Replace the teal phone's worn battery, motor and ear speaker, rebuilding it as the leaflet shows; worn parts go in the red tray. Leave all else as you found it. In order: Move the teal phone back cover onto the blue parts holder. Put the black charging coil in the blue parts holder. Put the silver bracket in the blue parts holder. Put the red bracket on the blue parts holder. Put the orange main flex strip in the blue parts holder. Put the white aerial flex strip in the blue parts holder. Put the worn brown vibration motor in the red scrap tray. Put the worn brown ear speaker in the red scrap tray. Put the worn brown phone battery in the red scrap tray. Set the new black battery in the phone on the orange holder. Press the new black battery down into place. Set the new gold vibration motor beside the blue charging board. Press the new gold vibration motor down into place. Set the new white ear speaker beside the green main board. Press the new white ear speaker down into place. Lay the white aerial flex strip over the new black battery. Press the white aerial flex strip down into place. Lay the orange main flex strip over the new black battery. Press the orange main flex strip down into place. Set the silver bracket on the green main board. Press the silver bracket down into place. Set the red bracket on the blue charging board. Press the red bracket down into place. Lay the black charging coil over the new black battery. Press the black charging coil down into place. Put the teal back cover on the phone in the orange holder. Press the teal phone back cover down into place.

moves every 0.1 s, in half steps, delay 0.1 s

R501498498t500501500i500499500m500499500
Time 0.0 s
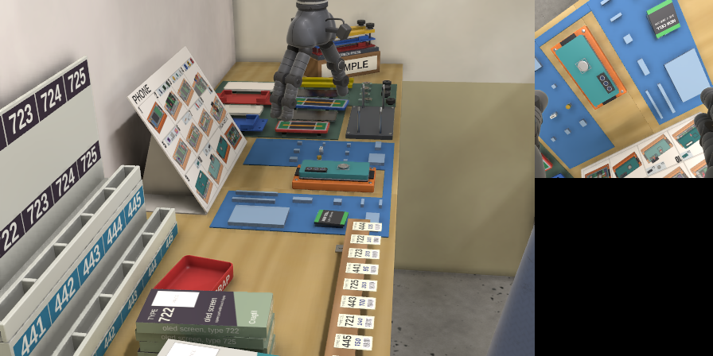C525 R519617589500600500430499429152t500408677i515590678m485590678e625506583

R504504501500496500500t500509500i500491500m500491500
R507514505500490500500t500512500i500488500m500488500
R513530511500484500500t500511499i500489499m500489499
R516544519500476500500t500508499i500490499m500490499
R521554525502470501500t500507500i500489500m500489500
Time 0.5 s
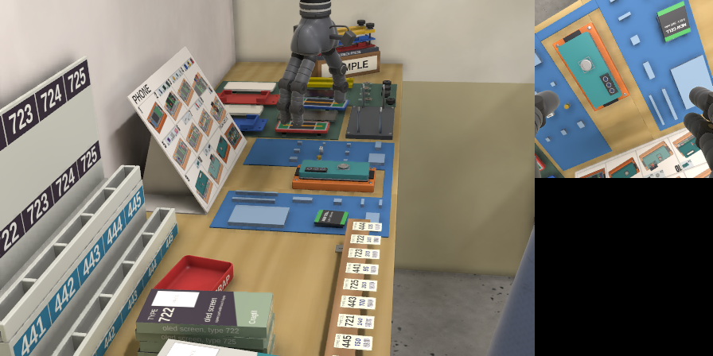C525 R521624592500600499440499420130t500422676i515575678m485575678e627509585

R524560528502466501500t500506500i500488500m500488500e511526517
R526564529500464500500t500506500i500488500m500488500e511530517
R526564529500464500500t500507500i500489500m500489500e517554530
R524562528502466501500t500508500i500495500m500495500e520562533
R522556527502470501500t500508500i500496500m500496500
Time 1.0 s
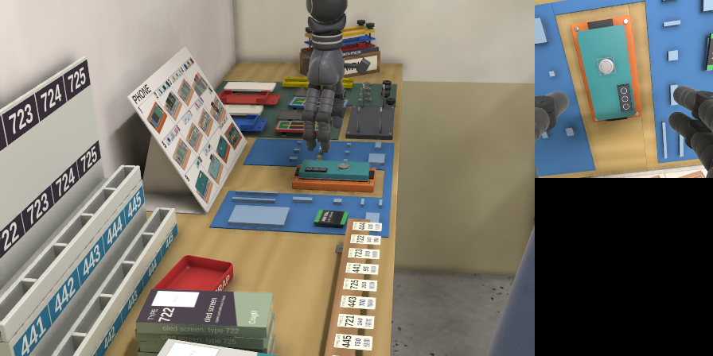C525 R528642601500600499469499405103t500433677i515559678m485559678e631520591

R517542517500476500500t500509500
R511526510500484500500t500500501i500496500m500496500e510532514
R507514505502490501500t500507500i500490500m500490500e508526512
Rt500500499i500499500m500499500e506514507
Rt500509499i500496500m500496500
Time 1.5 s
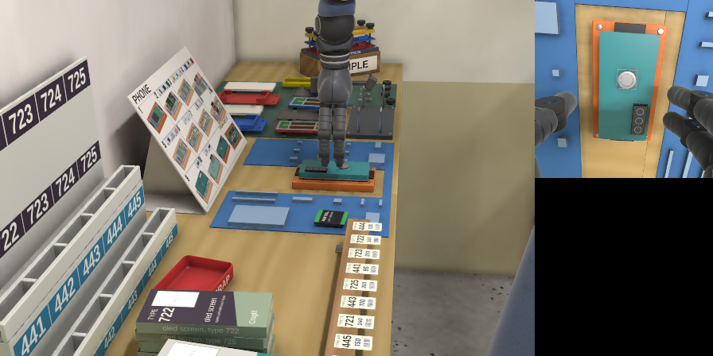C525 R531649604500600500483500401088t500441677i515552678m485552678e633526594

Rt500501500i500505500m500505500
hold
Rt500498500
R501496498
R501494496
R500494496
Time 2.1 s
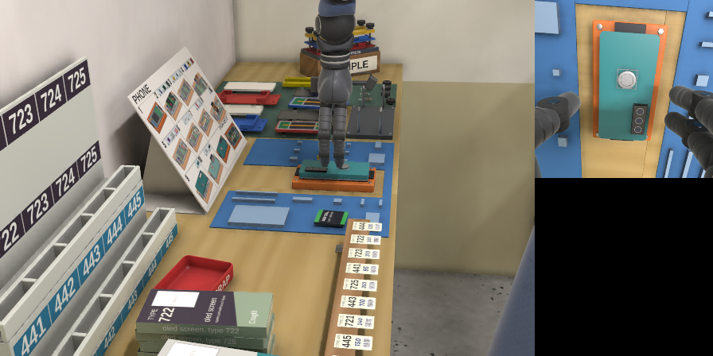C525 R531649604500600500483500401091t500442677i515556678m485556678e633525594

hold
hold
R501500496t500501500i500499500m500499500
R500512496t500502500i500498500m500498500
R500524496t500510500i500493500m500493500
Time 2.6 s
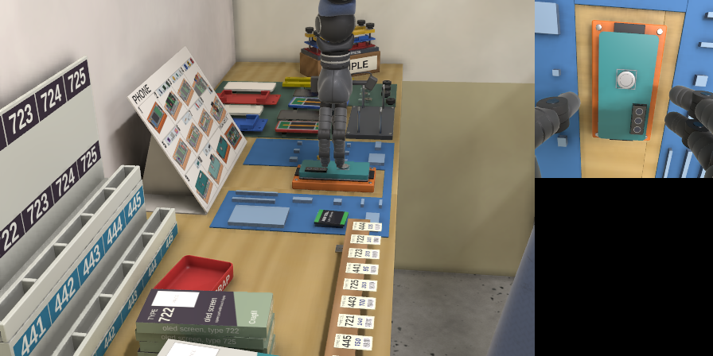C525 R531650604500600500483500401090t500443677i515556678m485556678e632526594

R500532496500502500500t500502500i500499500m500499500
R500534496t500510500i500492500m500492500
R500524496500500500500t500499500i500499500m500499500
R501516496t500499500e498526510
R501510496t500497500i500501500m500501500e501524509
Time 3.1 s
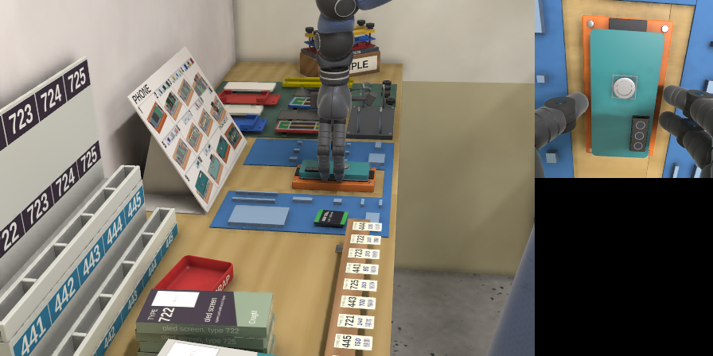C525 R531658603500600499482499402079t500449677i515550678m485551678e631532596

R501508498
R501504498
hold
Rt500504500i500496500m500496500
Rt500512500i500488500m500488500
Ri500488500m500488500
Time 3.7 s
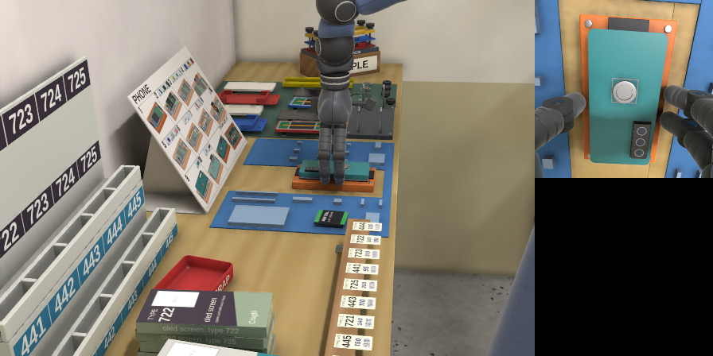C525 R531660603500600500482500402076t500450677i515549678m485549678e631533597

Rt500503500i500497500m500497500
Rt500510498i500492499m500492499
Rt500518496i500486497m500486497
Rt500522495i500483497m500483497
Rt500523495i500481497m500481497
hold
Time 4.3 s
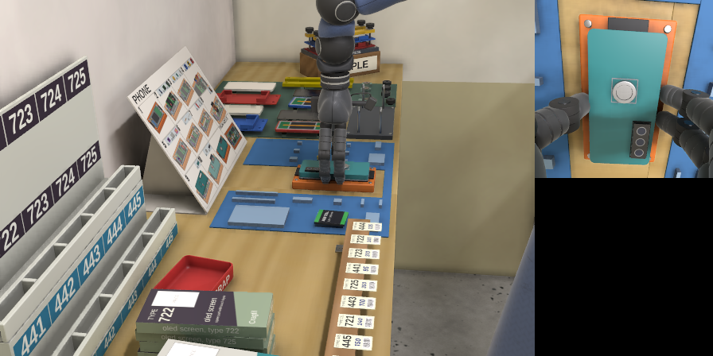C525 R531660603500600499482499402067t500456676i515546678m485546678e631533597

hold
Ri500480496m500480496
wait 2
R499492497
R499486497
R499480497
R499474497
R501474496
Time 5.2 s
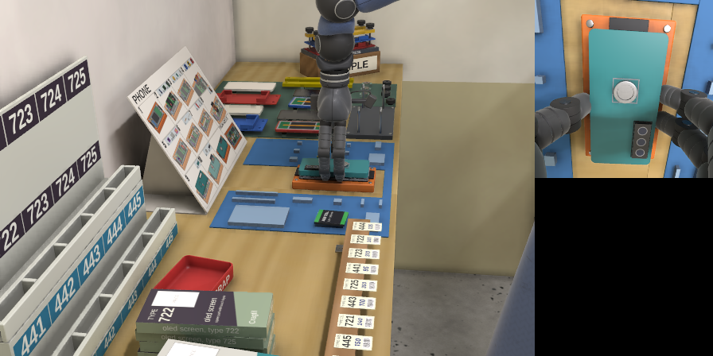C525 R531657603500600499482499402064t500457676i515543678m485543678e632532596

R501476496i500484497m500484497
R499470497
R499468497
R501480498
R501492498
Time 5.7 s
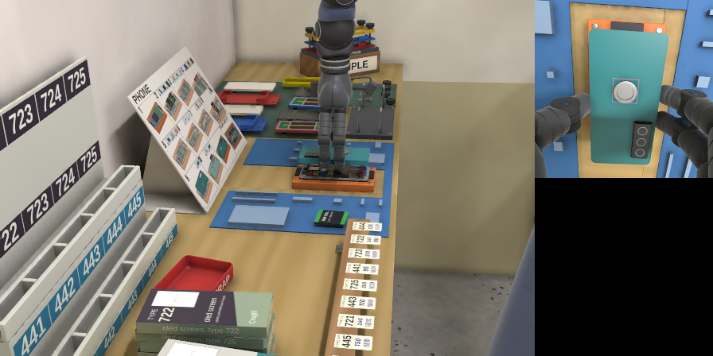C525 R531651603500600500482500402064t500457676i515543678m485543678e633529595

hold
hold
R487496484500502500500
R473496469
R456498452501504498500e453496495
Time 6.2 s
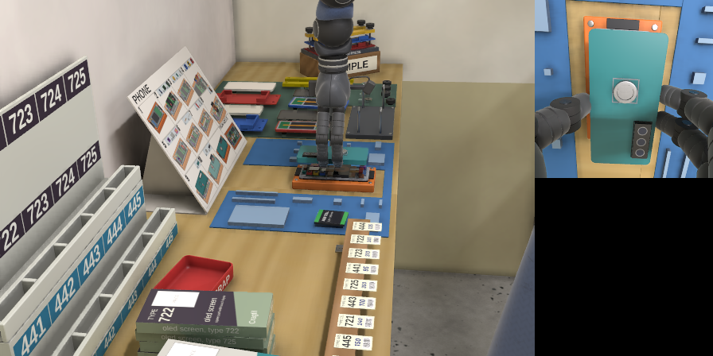C525 R528651600500600499481499402064t500457676i515543678m485543678e630529595

R441498440500506500500e437494492
R432496430500506500500e431498491
R430496425500506500500e427502490
R427496422500508500500e424502487
R427496422497508501500e423506484
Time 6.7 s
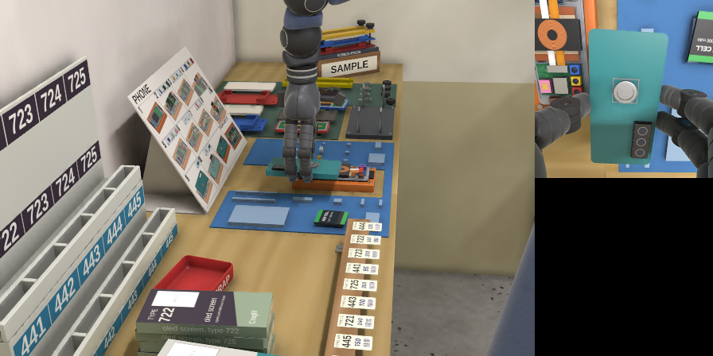C525 R510651582501600500475500403064t500457676i515543678m485543678e610527591

R426496423497506501500e423506482
R428500424499506502500e422510482
R436516431500506500500e427518484
R448532444500506500500e436528489
R469542467e460532498
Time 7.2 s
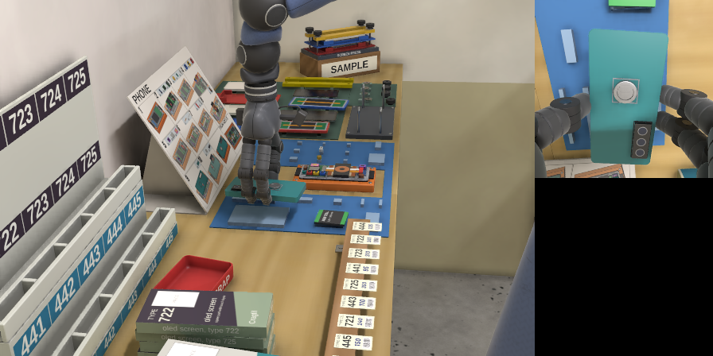C525 R491655564501600499469499405064t500457676i515543678m485543678e589530586

R492542488e485532507
R501530498499500502500e495524507
R503514499
R501506498
R499506497t500517496i500488498m500488498
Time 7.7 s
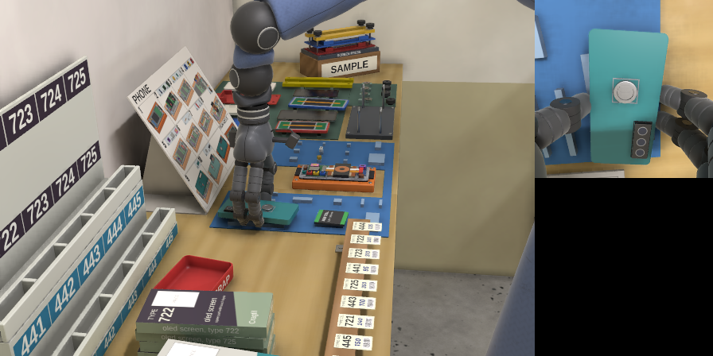C525 R490662562500600499469499405064t500457676i515543678m485543678e587534587

Rt500506499i500496499m500496499
Rt500499500i500501500m500501500
Rt500498500i500502500m500502500
Rt500496500i500503500m500503500
Rt500495500i500503500m500503500
Rt500490501i500507500m500507500
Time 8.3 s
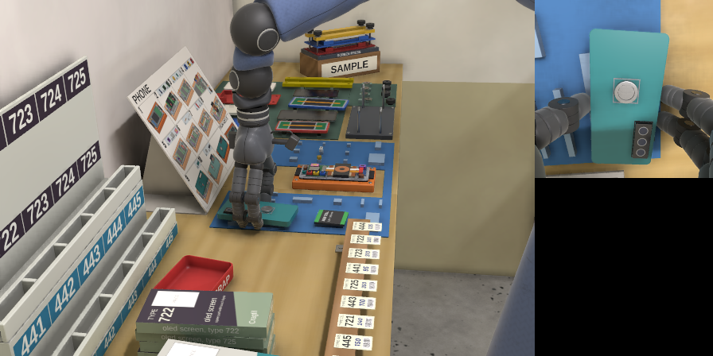C525 R490663562500600499469499405069t500455676i515546678m485547678e586534587

R501500498t500489501i500505500m500505500
Rt500490501m500503500
Rt500498500
Rt500502500
hold
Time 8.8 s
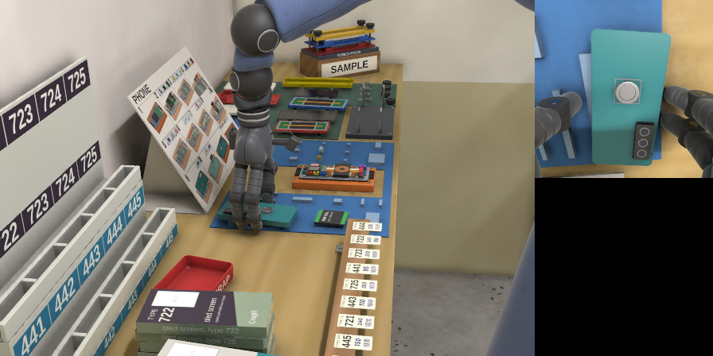C525 R490663562500600499469499405084t500444677i515552678m485551678e587535587

hold
hold
R501480498
R504462500
R519452513
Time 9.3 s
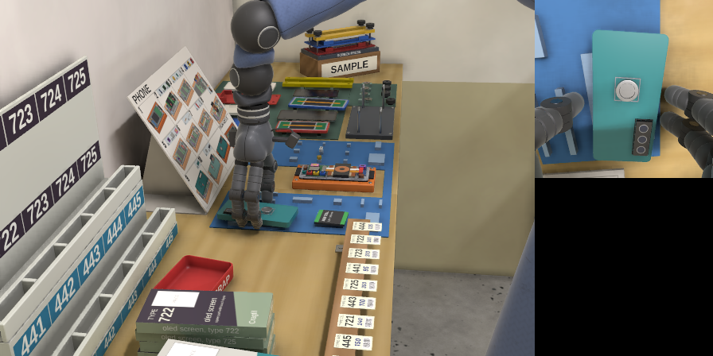C525 R490659563500600499469499405082t500446677i515552678m485551678e588533587

R533454525
R535466526
R527478520
R514490509
Re501496498
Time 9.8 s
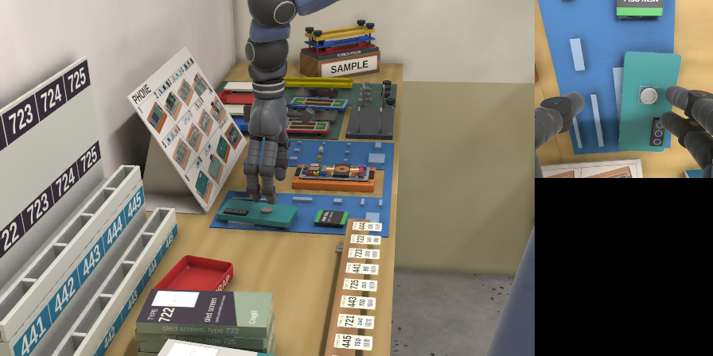C525 R497652569500600499469498405082t500447677i515552678m485551678e598529589

R499498497
hold
hold
Rt500495502i500506502m500506502
Rt500483503i500518503m500518503
Rt500472502i500530502m500530502
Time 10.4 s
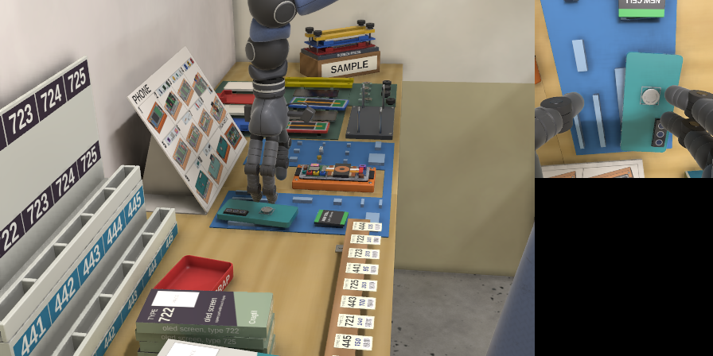C525 R497652569500600499469499405089t500443678i515555679m485555679e597528588

Rt500469498i500530499m500530499
Rt500481498i500517498m500517498
Rt500491498i500510497m500510497
Rt500494498
hold
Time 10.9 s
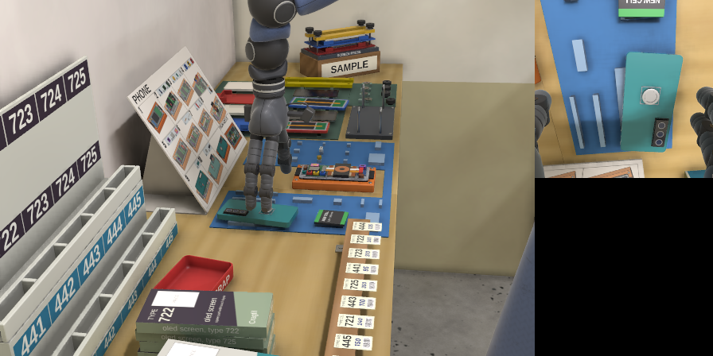C525 R497652569500600499469499405152t500411678i515588679m485588679e597528588

R503498499t500503500i500496500m500496500
R511498506t500513500i500488500m500488500
R521498518500498500500i500488500m500488500
R535498532500496500500t500510500i500489500m500489500
R550498542500494500500t500507500i500489500m500489500
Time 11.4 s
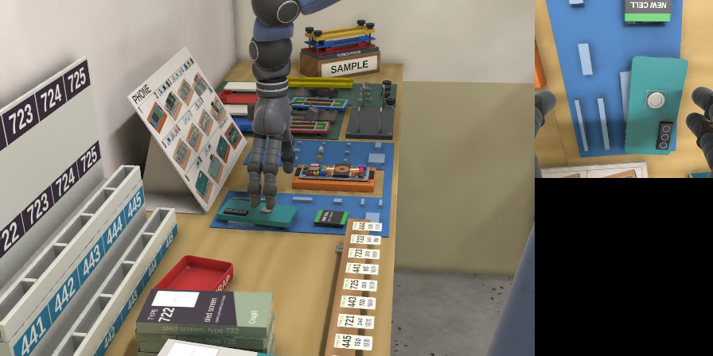C525 R501652572500600499470499405135t500420677i515578678m485577678e603529590

R562498553502494501500t500506500i500489500m500489500e562500517
R566498559502492501500t500506500i500489500m500489500e565502515
R568498559501492498500t500507500i500489500m500489500e567504514
R569500560501494498500t500508500i500489500m500489500e568506512
R568498559503494499500t500508500i500489500m500489500e566508512
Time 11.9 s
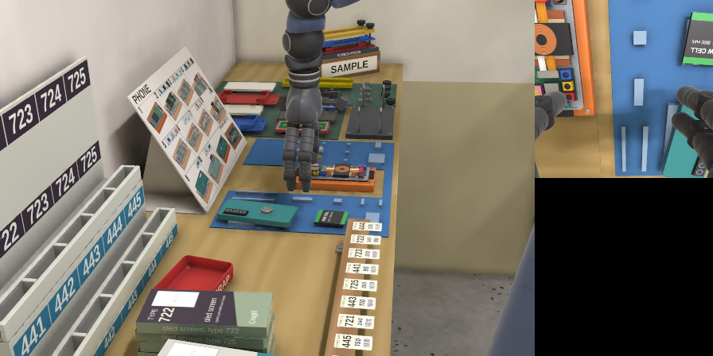C525 R518652587500600499476499403108t500430677i515561678m485561678e622529594

R568498559503492499500t500509500i500488500m500488500e565506509
R558500551500492500500t500509499i500488496m500488496
R549506542t500509499m500494498
R530516524501498498500t500509499i500495495m500495495
R512520509t500509500m500498497
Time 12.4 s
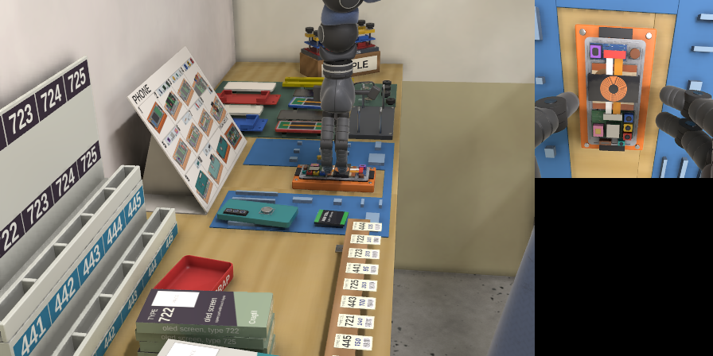C525 R534654602500600499482499402078t500444676i515544675m485545676e636531596

R502512501t500504498i500499499m500499499
Rt500505500i500496499m500496499
Rt500503499i500501500m500500499
Rt500506500i500498500m500498500
Rt500504496i500502500m500502500
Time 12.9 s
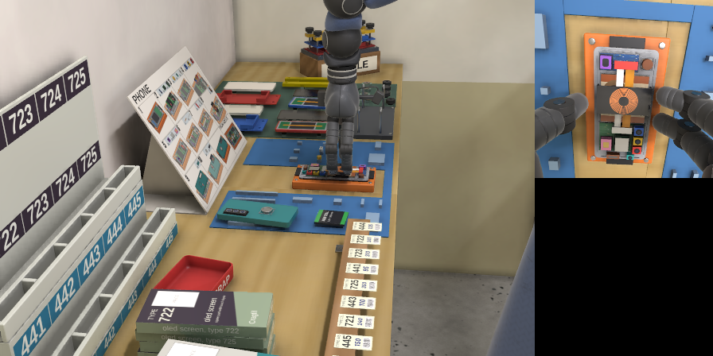C525 R535657603500600499482499402067t500452675i515542672m485542673e636532596

Rt500504500i500498500m500498500
Rt500506500i500496500m500496499
Rt500499498i500501500m500501500
Rt500498497
hold
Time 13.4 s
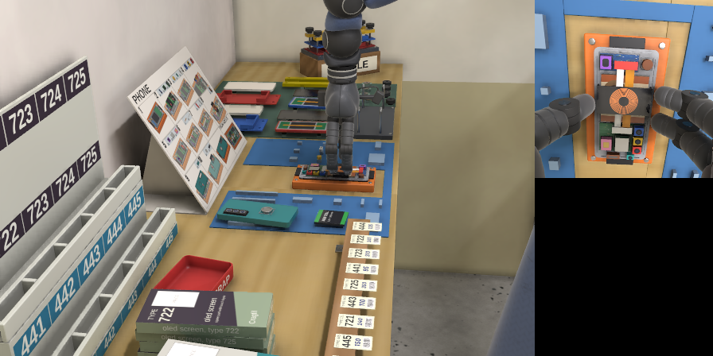C525 R535657603500600499482499402062t500457672i515541673m485541673e635532596

hold
R500504496
R500510496
R501510498
R501508498
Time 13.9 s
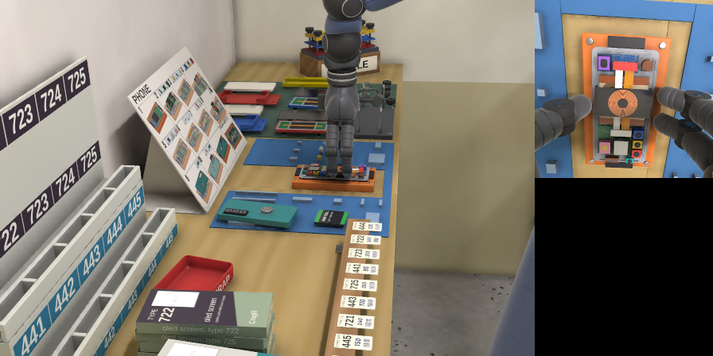C525 R535659602500600499482499402064t500456671i515542673m485543673e635533597

R501508496
R500506496
hold
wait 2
R499498497
R498500499t500502497i500496494m500496494
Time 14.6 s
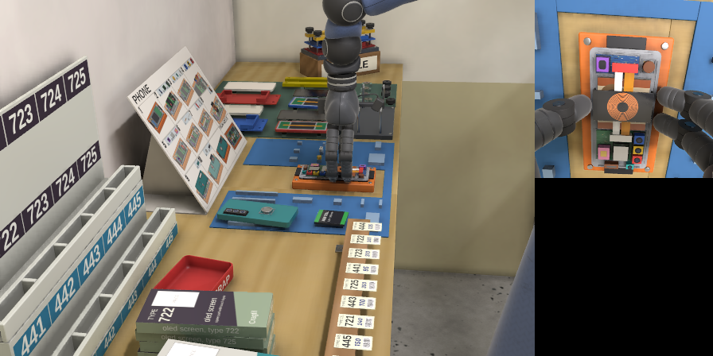C525 R535660602500600499482499402064t500456671i515542673m485543673e635534597

R498500499t500509491i500488487m500488487
R499498497t500512488i500489489
Rt500509493i500501501m500501501
Rt500508502i500500505m500499505
Rt500508505i500494503m500494503
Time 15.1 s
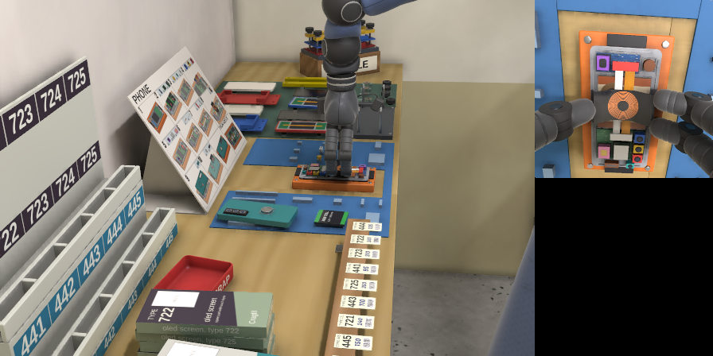C525 R534660603500600499482499402055t500461664i515539667m485539667e634534597

Ri500489499m500489499
Rt500511498i500488495m500488495
Rt500514494m500488495
Rt500516493
R501498498t500516493
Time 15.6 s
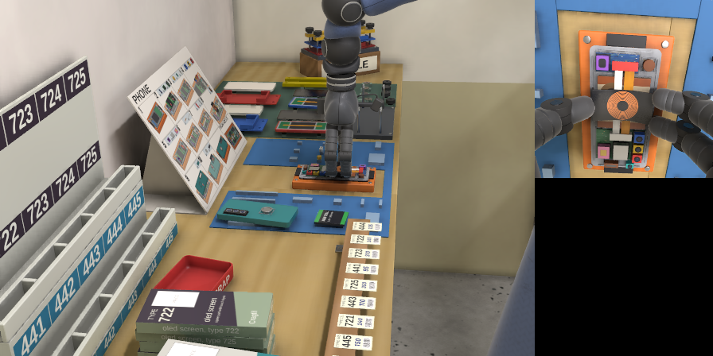C525 R534660602500600499482499402053t500460668i515536665m485536666e634534597

R501498498
Re496498499
R500502496t500511497i500493498m500493498
R500502496t500507499i500495499m500495499
Rt500503500i500498500m500498500
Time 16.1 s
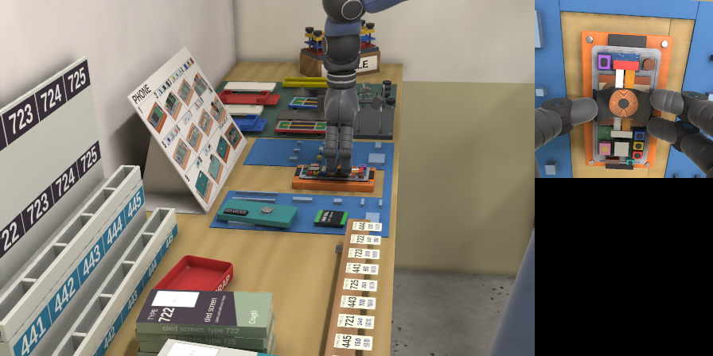C525 R534659603500600499482499402049t500463665i515534664m485534664e634533596

R501502496t500501501i500501501m500501501
R501500496
R499498497t500502500
R499496497
R500494496t500504497i500497498m500497498
